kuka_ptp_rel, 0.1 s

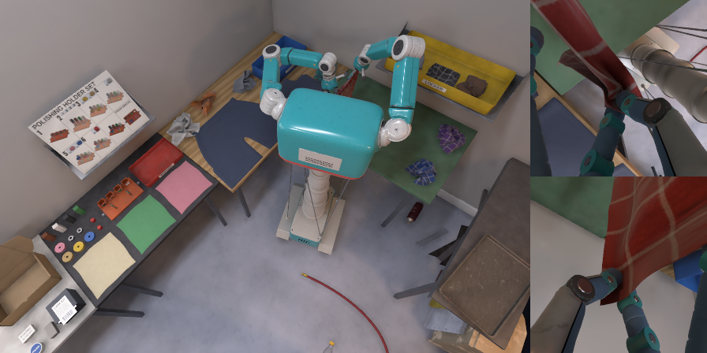R joints 131 21 -137 91 115 -21 12, 552 -37 1131, 47 16 -87, 31 89 33, 0, tips 0 -6 125, 75 0 122, 0 5 128, -75 0 122. L joints 78 39 -61 124 -89 88 0, 312 54 1131, -3 -19 -98, -17 -97 20, 0, tips 0 7 125, 75 0 122, 0 -1 126, -83 0 119. Torso joints 579. Base. Camera -792 -85 2350, 40 22 -89, 35 -93 -8

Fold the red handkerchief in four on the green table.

; hold
